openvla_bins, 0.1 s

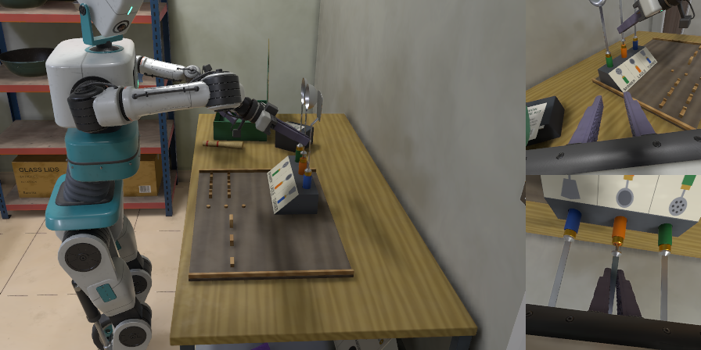R 128 -110 1559, 85 44 28, -6 -45 89, 11. L -90 -205 1812, 67 66 -33, -65 32 -69, 39. Base. Camera 794, 2 -89 -45

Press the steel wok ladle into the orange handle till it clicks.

128 128 128 128 128 128 1 128 128 128 128 128 128 78 128 128 128
